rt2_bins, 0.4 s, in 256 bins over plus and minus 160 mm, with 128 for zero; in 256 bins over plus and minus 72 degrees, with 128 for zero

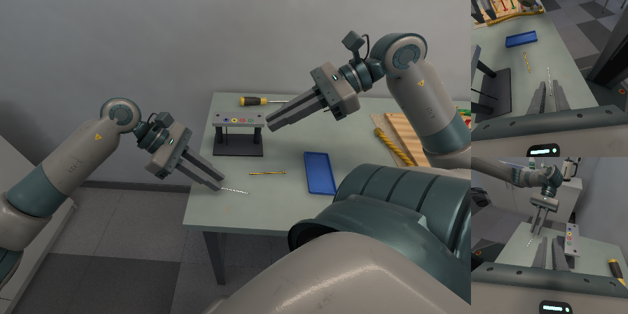R 350 -379 958, 49 65 -57, 80 -60 0, 13. L 381 -228 830, -59 -44 -68, -60 80 0, 20. Camera 112 -55 1284, 50 -43 -75, -66 -75 0

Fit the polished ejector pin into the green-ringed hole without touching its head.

0 128 128 128 128 128 128 230 127 127 120 128 128 128 215
